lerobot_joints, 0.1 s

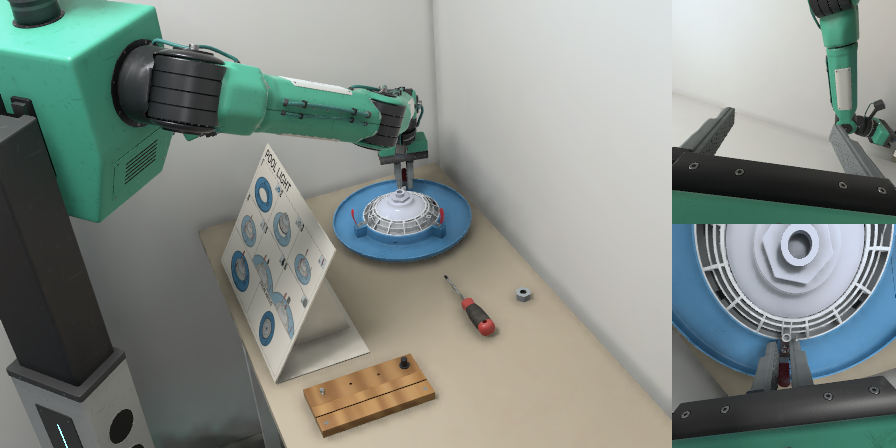R joints 58 23 -81 44 72 -66 -13, 714 -282 49, 0 0 -100, -57 82 0, 13. L joints -13 6 -32 129 68 -23 29, 412 -59 407, 57 -78 27, 14 -23 -96, 110. Torso joints 897. Base. Camera -864 -1083 1202, 69 44 -58, 47 -88 -10
{"right_j1.pos": 58.3, "right_j2.pos": 23.4, "right_j3.pos": -80.9, "right_j4.pos": 44.0, "right_j5.pos": 72.0, "right_j6.pos": -66.3, "right_j7.pos": -12.9, "right_grip.pos": 12, "left_j1.pos": -13.1, "left_j2.pos": 6.1, "left_j3.pos": -31.5, "left_j4.pos": 129.3, "left_j5.pos": 68.4, "left_j6.pos": -23.1, "left_j7.pos": 28.6, "left_grip.pos": 100, "t1.pos": 897.3, "forward.pos": 0.0, "left.pos": 0.0, "turn_left.pos": 0.0}

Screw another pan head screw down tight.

{"right_j1.pos": 59.0, "right_j2.pos": 23.3, "right_j3.pos": -83.3, "right_j4.pos": 43.7, "right_j5.pos": 73.8, "right_j6.pos": -65.2, "right_j7.pos": -24.1, "right_grip.pos": 12, "left_j1.pos": -13.1, "left_j2.pos": 6.2, "left_j3.pos": -31.5, "left_j4.pos": 129.2, "left_j5.pos": 68.5, "left_j6.pos": -23.0, "left_j7.pos": 28.5, "left_grip.pos": 100, "t1.pos": 897.7, "forward.pos": 0.0, "left.pos": 0.0, "turn_left.pos": 0.0}
